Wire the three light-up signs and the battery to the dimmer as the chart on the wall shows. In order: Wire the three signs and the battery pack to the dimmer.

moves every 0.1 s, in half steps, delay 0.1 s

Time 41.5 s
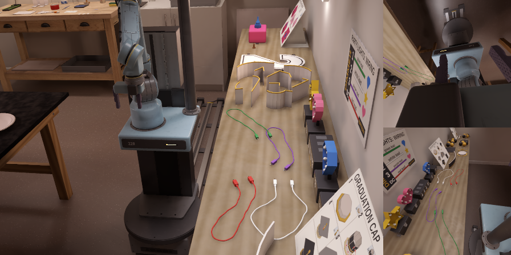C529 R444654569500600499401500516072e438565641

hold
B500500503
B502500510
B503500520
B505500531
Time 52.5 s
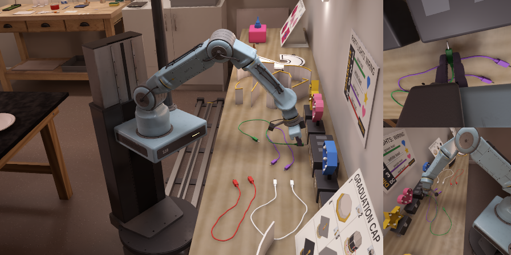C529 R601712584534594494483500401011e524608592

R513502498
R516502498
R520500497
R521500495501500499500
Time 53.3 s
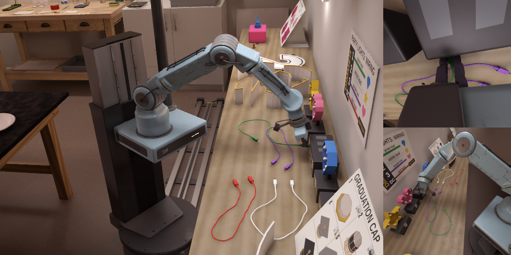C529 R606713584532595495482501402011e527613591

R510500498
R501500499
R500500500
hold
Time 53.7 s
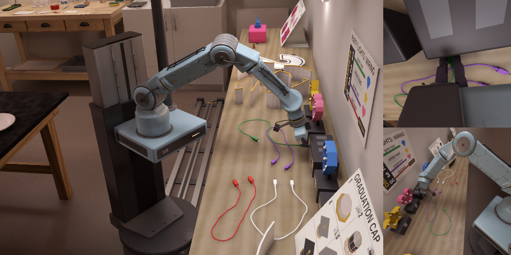C529 R606713584533594494483500401011e526612591

hold
R500498500500500500513
hold
hold
hold
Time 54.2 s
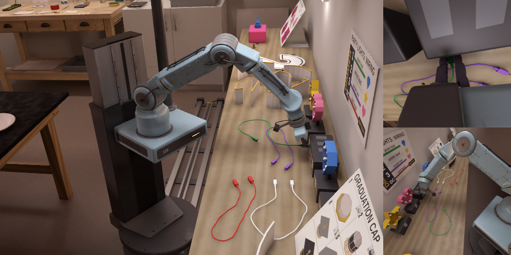C529 R606712584534594494483500401017e526612591

hold
hold
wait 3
R494480503e489488495
R490460505500504500500e480472501
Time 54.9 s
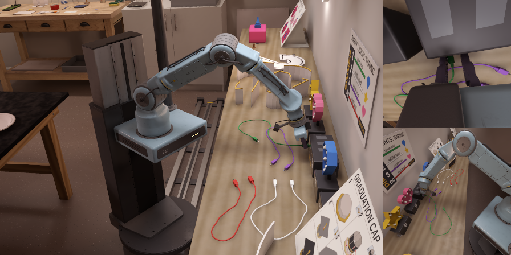C529 R606712584534594494483500401024e526612591

R477460498500526500500
R466476490500552500504
R460486482499570501500
R455490475499578501500
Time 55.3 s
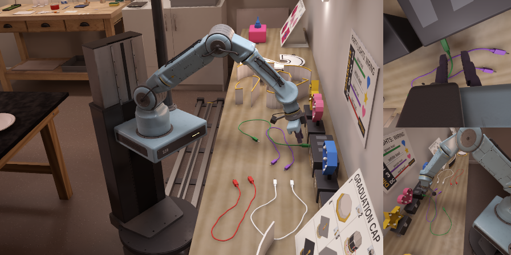C529 R600705582531594486458501409028e523605596

R457496473499580501500
R458500472499582501500
R461502474499582501500
R461504474500582500500
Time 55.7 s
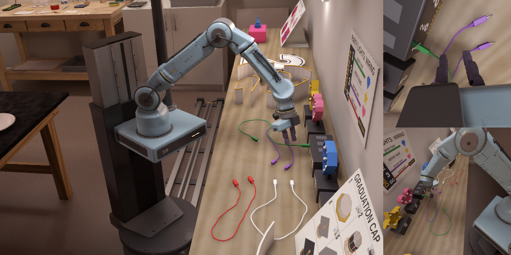C529 R591704577518594471414500449028e525601611

R459506473500582500500
R458508474499580501500
R457510476499580501500
R460512476499576501500
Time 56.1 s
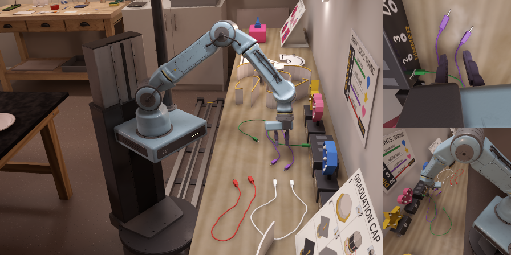C529 R582705571498594466400500508028e528604618

R461516474500566500500
R468518481500548500500
R477518487501528501500
R488516492
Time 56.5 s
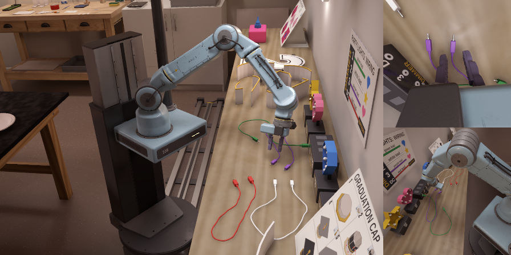C529 R574709566483594470413500550028e532609619

hold
hold
hold
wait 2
R503518500
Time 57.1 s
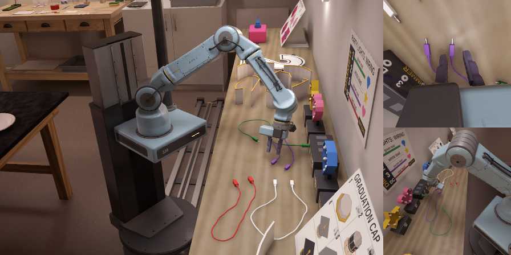C529 R573710566483594471414500551028e532610618

R504534498e512520493
R504544498e514526491
R503540500e514524494
R503530503e510518498
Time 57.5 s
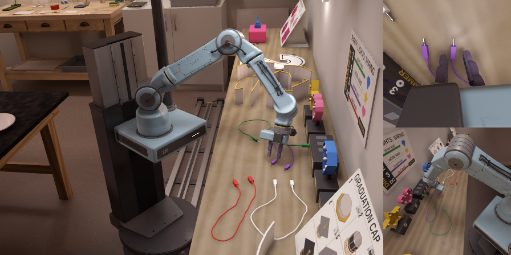C529 R574716565483594471414500551028e535614616

R501518501e506510500
R500510500e503506500
R500504500e500502500
hold
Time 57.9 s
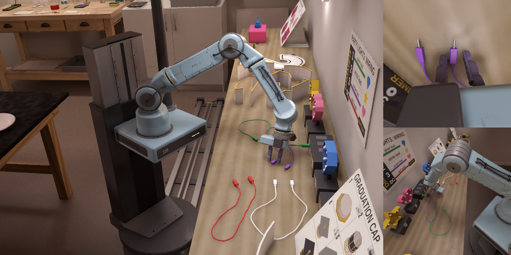C529 R574721566483594471414500551028e536617616

R500500500500500500472
hold
hold
hold
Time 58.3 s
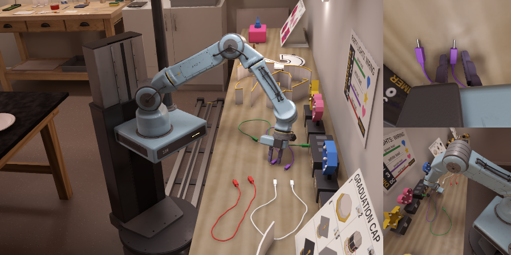C529 R574721566483594471414500551020e536617616

hold
hold
hold
hold
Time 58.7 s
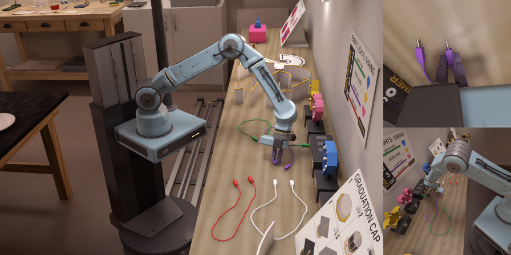C529 R574721566483594471414500551011e536617616

R500482500
R501462501
R502438504
R503426503500496500500
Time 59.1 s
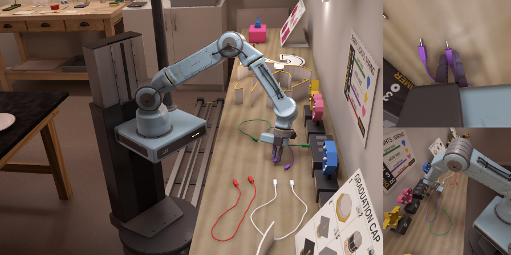C529 R574717566483594471414500551011e535614616

R506438500500472500500
R511462497500448500500
R520478494500432500500
R524480492500424500500
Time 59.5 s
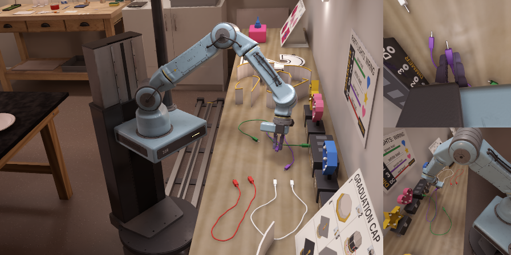C529 R576705566489594468405500533011e529605617

R527486492501422499500
R528490493501422499500
R528492493501422499500
R528494496500422500500
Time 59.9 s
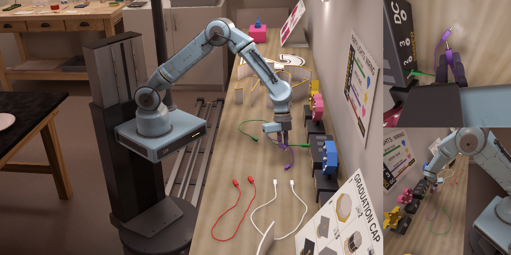C529 R581702564508594467403500475011e523600610

R530494495500420500500
R530496495501420499500
R530498495503420500500
R530498498503424500500
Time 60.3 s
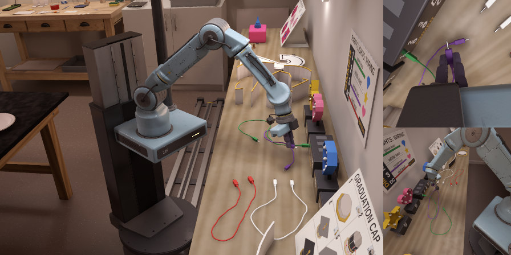C529 R588701563525594477434500425011e517599596

R528500499501434499500
R523502496500448500500
R520502497500472500500
R517502497500490500500
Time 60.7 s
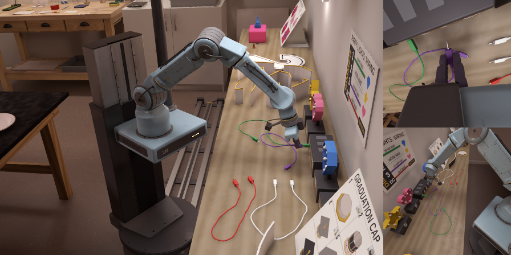C529 R593701563532594492477500403011e513604580

R511502500
hold
R499502501500500500500
hold
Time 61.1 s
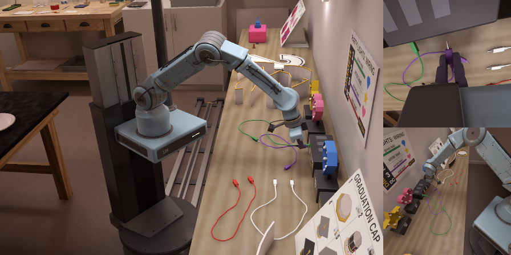C529 R596701562532594494481500402011e514606579

R500500500
hold
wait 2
R499516499501498501500
R499532499
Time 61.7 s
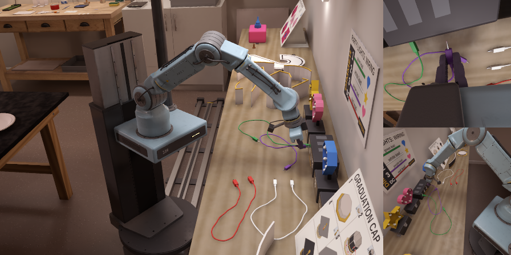C529 R596701562532594494481500402011e514606579

R499544499
R499546499
R501540499
R504528498
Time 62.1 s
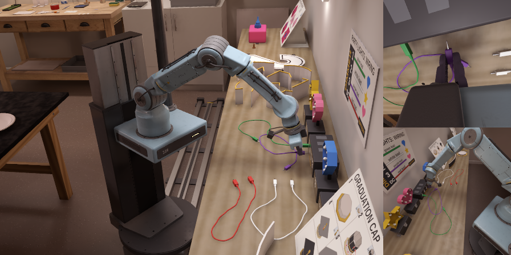C529 R595709562532595495482500402011e517610577

R507514498
R511506497
R514502497
R517500497
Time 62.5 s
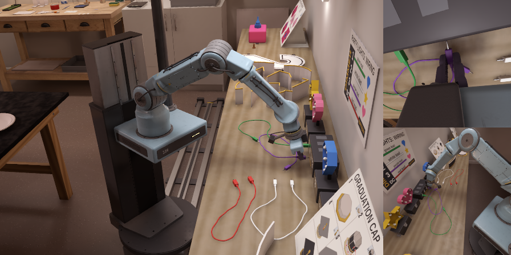C529 R597713562532595494482500402011e519613577

R517500497
R521498495
R522498494e507516493
R524498495
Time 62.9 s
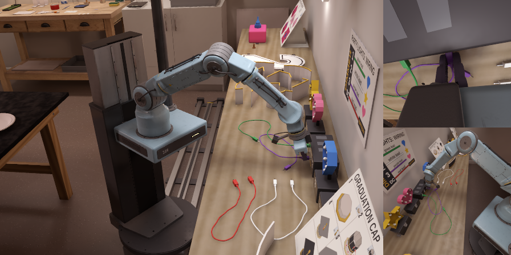C529 R600714561531595495482500402011e521616576

R521498495
R515498495
R508498497
R501498499
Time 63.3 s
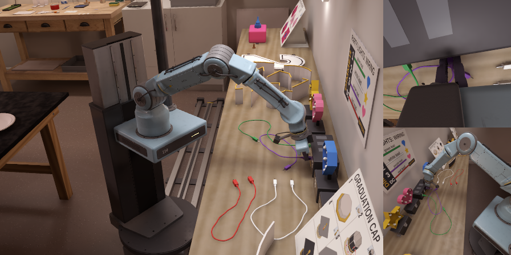C529 R601714561530595495482500402011e521618576

R499498499
hold
hold
R497498500500500500513
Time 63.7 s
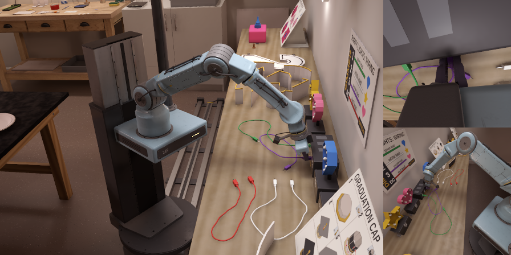C529 R601714561532595495482500402011e521617576

hold
R499498499
hold
hold
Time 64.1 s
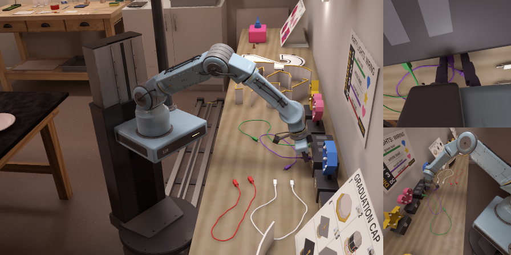C529 R601714561532595495482500402024e520616576

hold
R496478502
R492460506500504500500
R486466503500524500500
R484486496500546503510
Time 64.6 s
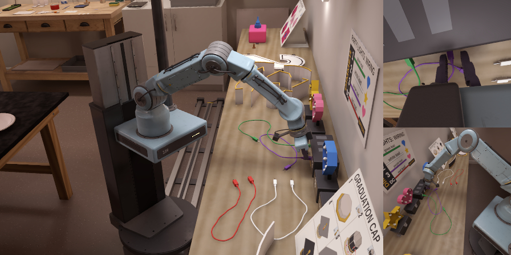C529 R600709561532595494481500402024e519613576

R484496493502562504500
R483498492500570503500
R481500491500572503500
R481502491500572503500
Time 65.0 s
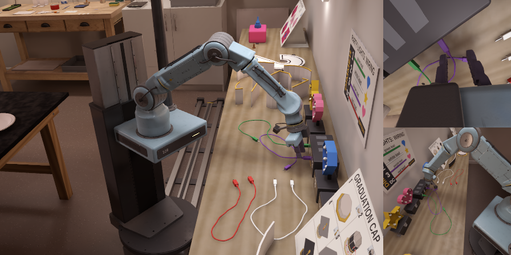C529 R597707560525595483443501418034e522608588

R481502491502570504500
R483504492503572503500
R481504494501572501500
R481504494501572501500
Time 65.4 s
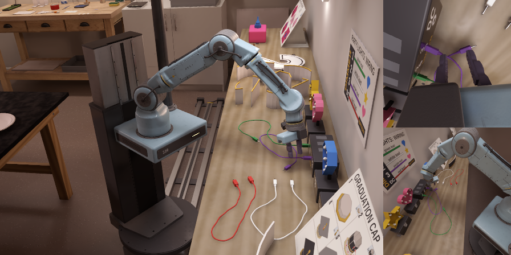C529 R593708558512596474409500459034e527609598

R481506494501572501500
R481508494501570501500
R486506495501560501500
R489506495503546500500e508514497
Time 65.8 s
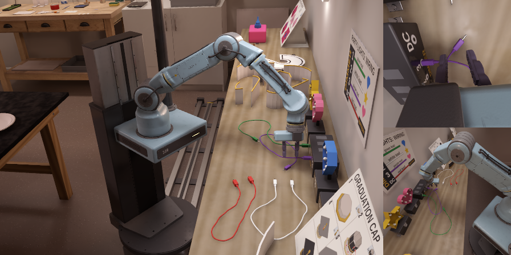C529 R589709557497596473401500512034e532613604

R490508496501526499500e504508493
R493508496500512500500e501504496
R497506500
hold
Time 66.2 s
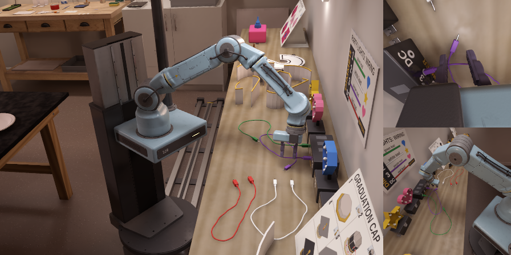C529 R586710556491597476406500535034e533615604

hold
hold
hold
R499516499
R499532499500498500500
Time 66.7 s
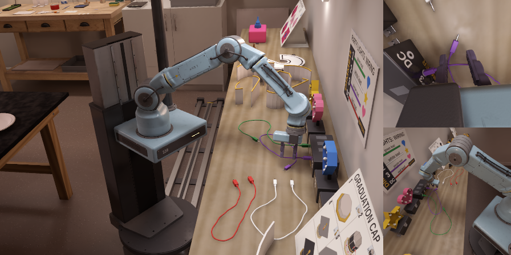C529 R586711556491597476406500535034e533616604

R500542500
R500540500
R500530500
R500518500
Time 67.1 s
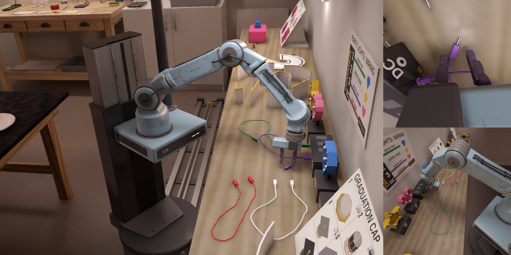C529 R586719556491597476406500534034e536620603

R500508500
hold
R500502500
R500500500500498500466
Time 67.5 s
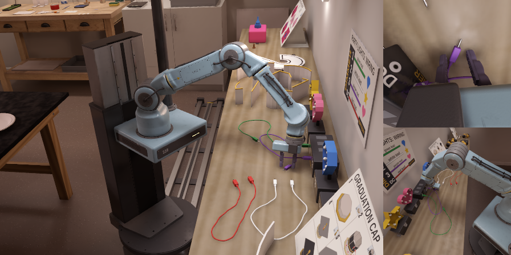C529 R586721556491597476406500534034e536622603

hold
hold
hold
hold
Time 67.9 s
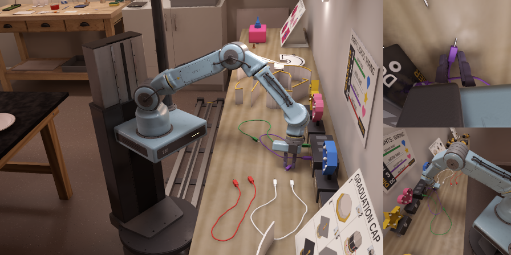C529 R586721556491597475406500533012e536622603

hold
hold
hold
R498488493
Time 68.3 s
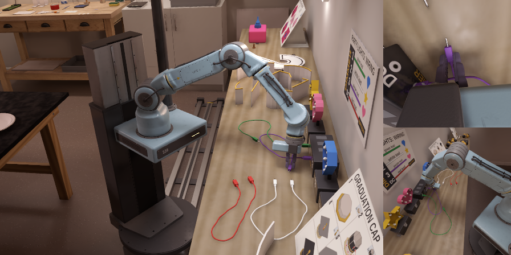C529 R586721556491597475406500533011e536622603

R495474487
R491464475
R486462462
R483460454
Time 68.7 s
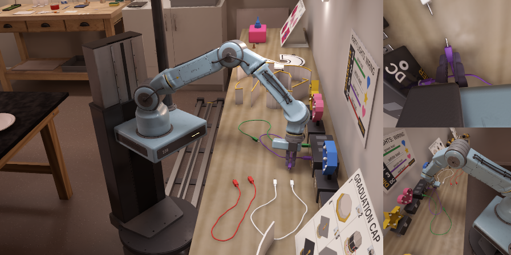C529 R585716553491597475406500533011e535619601

R484462452
R487470461
R489480473
R494488486
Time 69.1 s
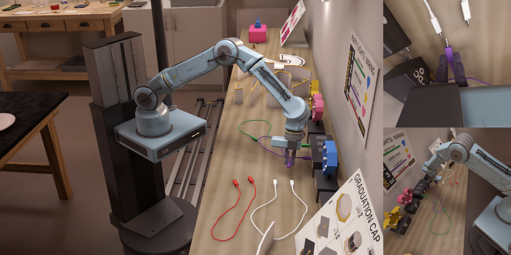C529 R582709544491597475406500533011e531615596

hold
hold
hold
R505486521500486500500
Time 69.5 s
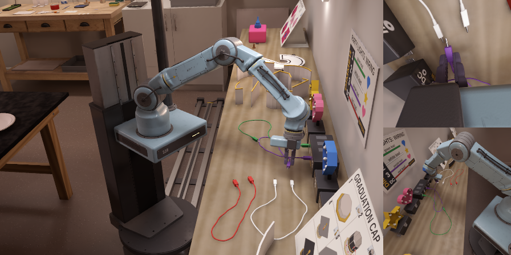C529 R581707542491597475406500533011e530615595

R511472546501468499500
R518466580501446499500
R523476601503428500500
R526482610501420501500
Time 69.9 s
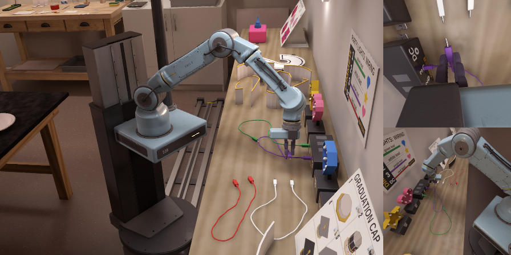C529 R584702554499597475400500504011e527608600

R528486605501418501500
R526490598503420500500
R526492601503418500500
R526494601503420500500
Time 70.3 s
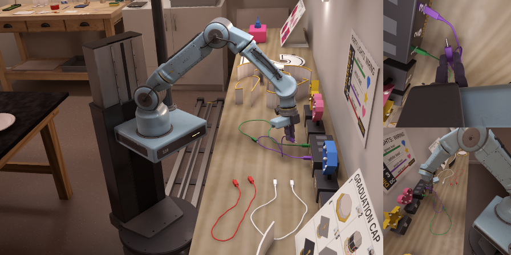C529 R590699577513597480416500445011e522600606

R529496601501422501500
R532496606501420501500
R535498612501424501500
R536500599501444501500
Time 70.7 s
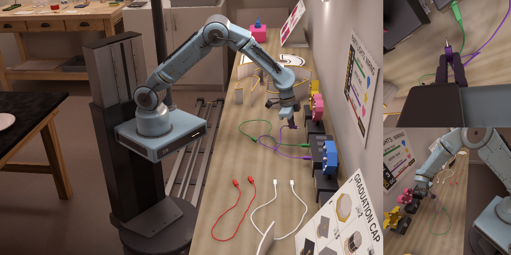C529 R596698600521597491462500408011e521598607

R534502575501470499500
R528504543501486499500
R520504519
R511502505
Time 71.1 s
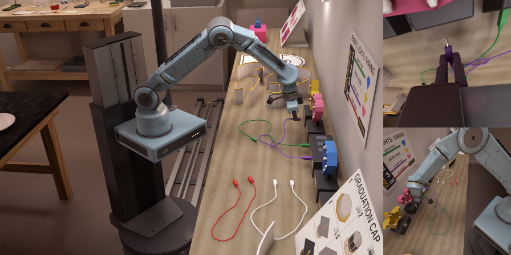C529 R603699614523597496483500401011e524601610

hold
hold
hold
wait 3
R500518500
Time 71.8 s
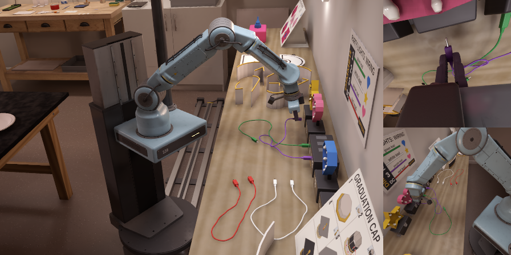C529 R603699614523597496483500402011e525602610

R500538500500502500500
R501552501e518526498
R500552503499502499500e521528498
R501546501e518524501
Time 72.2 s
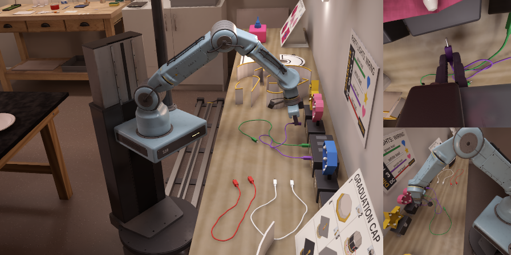C529 R603706614523597496482500402011e528605610

R506532500
R510518498
R511508497
R513502498
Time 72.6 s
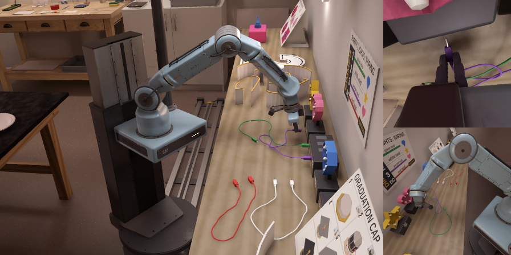C529 R605713614523597495481500402011e531610610

R514500497
R517500497
R520500494
R524500495
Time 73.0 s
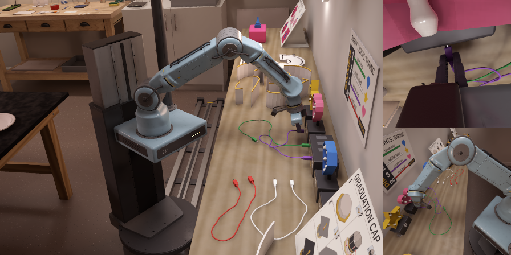C529 R607713614523597495481500402011e533612610

R524500495
R525500494
R520500494
R508500497
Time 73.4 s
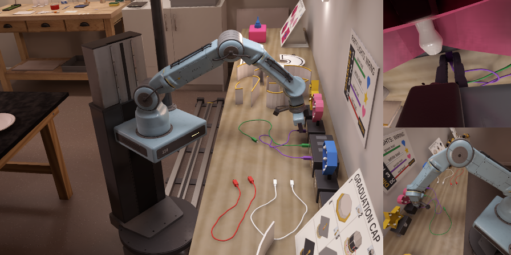C529 R609713613521598495481500402011e534615610

R499500499
hold
hold
hold
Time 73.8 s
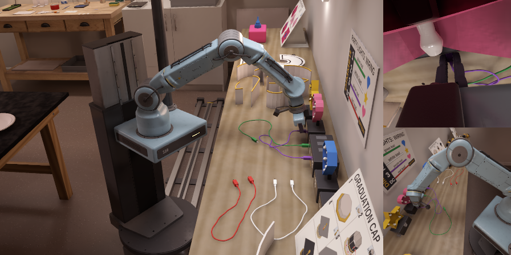C529 R610714613523597495481500402011e534614610

R497498500500500500513
hold
hold
hold
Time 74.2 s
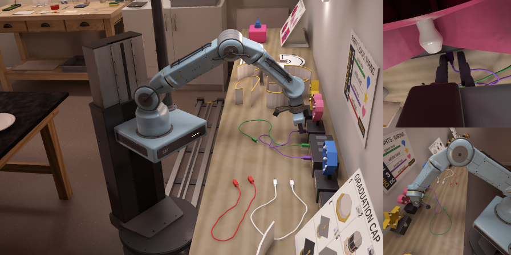C529 R609713613523597495481500402024e533613610

hold
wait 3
R497480503
R489460500500496500500
R474456473500480497500
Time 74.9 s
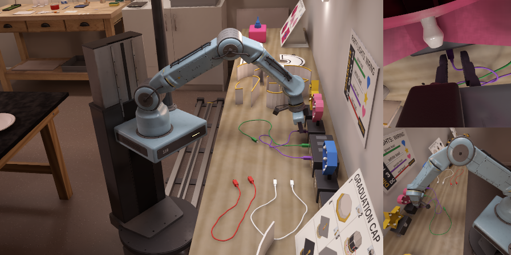C529 R609711614523597495482500402024e533612610

R460470435500462497506
R457482408501448496500
R457490397501438496500
R461494398501436496500
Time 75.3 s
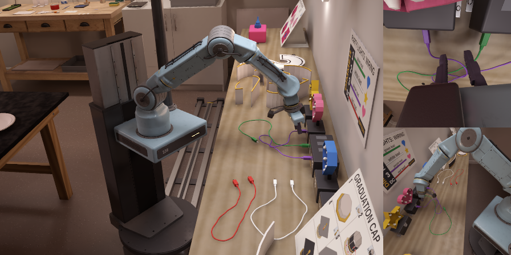C529 R601705599526597503512500401030e524606596

R461498401503434497500
R464500404504434496500e442544380
R469502408504436496500e447554393
R470502412504438496500e453556412
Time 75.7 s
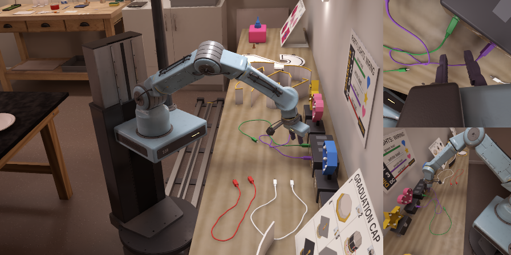C529 R593704577524596517557500418030e512612570

R469504410503440497500e461554428
R467506409503440497500
R467508409503442497500
R467510403504444498500
